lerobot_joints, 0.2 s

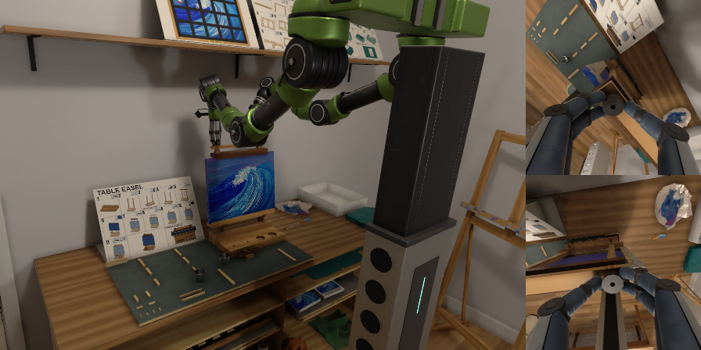R joints -3 57 51 41 -106 111, 728 -115 459, -14 -2 -99, -4 -100 2, 24, tips 0 -24 145, 12 17 146, -12 18 146. L joints -6 49 69 23 -91 152, 729 104 460, -15 0 -99, 73 -67 -11, 25, tips 0 23 145, 12 -20 147, -12 -18 146. Torso joints 805. Base. Camera -545 857 773, 75 -59 -29, -61 -79 6
{"right_j1.pos": -3.3, "right_j2.pos": 57.0, "right_j3.pos": 51.0, "right_j4.pos": 41.3, "right_j5.pos": -106.3, "right_j6.pos": 111.2, "right_grip.pos": 19, "right_thumb_x.pos": 0.0, "right_thumb_y.pos": -23.7, "right_thumb_z.pos": 144.9, "right_index_x.pos": 11.5, "right_index_y.pos": 16.7, "right_index_z.pos": 146.0, "right_middle_x.pos": -11.5, "right_middle_y.pos": 18.4, "right_middle_z.pos": 146.0, "left_j1.pos": -6.3, "left_j2.pos": 48.6, "left_j3.pos": 68.8, "left_j4.pos": 22.8, "left_j5.pos": -91.0, "left_j6.pos": 152.0, "left_grip.pos": 20, "left_thumb_x.pos": 0.0, "left_thumb_y.pos": 23.5, "left_thumb_z.pos": 144.7, "left_index_x.pos": 11.5, "left_index_y.pos": -19.6, "left_index_z.pos": 146.7, "left_middle_x.pos": -11.5, "left_middle_y.pos": -18.3, "left_middle_z.pos": 146.5, "t1.pos": 804.9, "forward.pos": 0.0, "left.pos": 0.0, "turn_left.pos": 0.0}

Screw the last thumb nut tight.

{"right_j1.pos": -3.1, "right_j2.pos": 59.9, "right_j3.pos": 44.9, "right_j4.pos": 43.6, "right_j5.pos": -110.3, "right_j6.pos": 101.4, "right_grip.pos": 3, "right_thumb_x.pos": 0.0, "right_thumb_y.pos": 3.3, "right_thumb_z.pos": 131.9, "right_index_x.pos": 11.5, "right_index_y.pos": -3.3, "right_index_z.pos": 137.0, "right_middle_x.pos": -11.5, "right_middle_y.pos": -2.6, "right_middle_z.pos": 137.1, "left_j1.pos": -7.5, "left_j2.pos": 47.4, "left_j3.pos": 71.4, "left_j4.pos": 16.2, "left_j5.pos": -89.0, "left_j6.pos": 161.0, "left_grip.pos": 4, "left_thumb_x.pos": 0.0, "left_thumb_y.pos": -0.5, "left_thumb_z.pos": 134.7, "left_index_x.pos": 11.5, "left_index_y.pos": -1.6, "left_index_z.pos": 138.7, "left_middle_x.pos": -11.5, "left_middle_y.pos": 0.7, "left_middle_z.pos": 138.5, "t1.pos": 804.7, "forward.pos": 0.0, "left.pos": 0.1, "turn_left.pos": 0.0}
